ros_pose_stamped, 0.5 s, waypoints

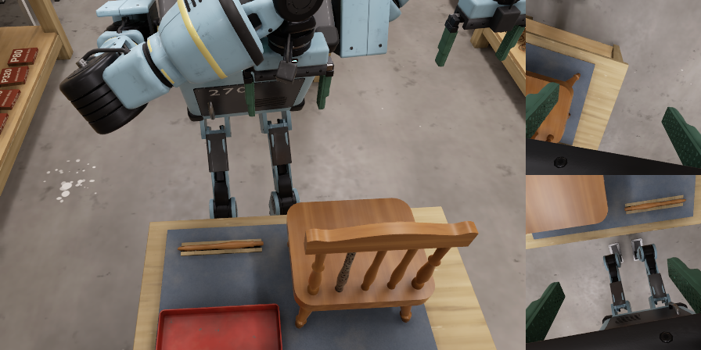R 362 42 442, 0 0 -100, 0 -100 0, 110. L 290 407 449, 0 0 -100, 0 100 0, 110. Base. Camera 873 -65 921, -60 8 -79, 14 99 -1
right_pose: {position: {x: 0.3621, y: 0.0415, z: 0.4418}, orientation: {x: 1.000, y: 0.001, z: 0.001, w: 0.001}}
right_gripper: {position: 0.1100}
left_pose: {position: {x: 0.2897, y: 0.4070, z: 0.4486}, orientation: {x: 0.000, y: 1.000, z: -0.001, w: 0.001}}
left_gripper: {position: 0.1100}
base: {forward: 0.0000, left: 0.0000, turn_left: 0.000}

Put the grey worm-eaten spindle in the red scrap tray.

right_pose: {position: {x: 0.3629, y: 0.0400, z: 0.4416}, orientation: {x: 1.000, y: 0.000, z: 0.001, w: 0.000}}
left_pose: {position: {x: 0.2905, y: 0.4054, z: 0.4490}, orientation: {x: 0.000, y: 1.000, z: 0.000, w: 0.000}}
base: {forward: 0.0000, left: 0.0184, turn_left: 0.013}
